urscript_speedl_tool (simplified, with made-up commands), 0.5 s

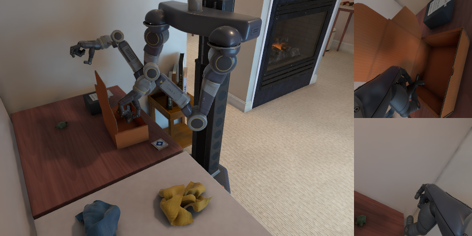R -499 476 1213, -53 76 -38, -68 -65 -34, 30, tips 16 16 107, 16 78 108, 6 44 75, -10 41 66, -22 39 60. L -210 629 914, 3 94 -34, 100 -6 -6, 10, tips 18 -29 107, 18 -63 108, 6 -45 63, -10 -43 57, -22 -41 52. Base. Camera 748, 0 56 83, 100 0 0

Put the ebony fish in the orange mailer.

right: speedl(in_tool([0.000, 0.000, 0.000, 0.00, 0.00, 0.00]), a=5)
right: rq_move(176)
right: set_thumb([0.000, 0.000, 0.000])
right: set_index([0.000, 0.000, 0.000])
right: set_middle([0.000, 0.000, 0.000])
right: set_ring([0.000, 0.000, 0.000])
right: set_little([0.000, 0.000, 0.000])
left: speedl(in_tool([0.017, -0.020, -0.002, -0.08, 0.08, -0.06]), a=5)
left: rq_move(236)
left: set_thumb([0.000, 0.000, 0.000])
left: set_index([0.000, 0.000, 0.000])
left: set_middle([0.000, 0.000, 0.002])
left: set_ring([0.000, 0.001, 0.002])
left: set_little([0.000, 0.002, 0.002])
set_base([0.000, 0.000, 0.000])
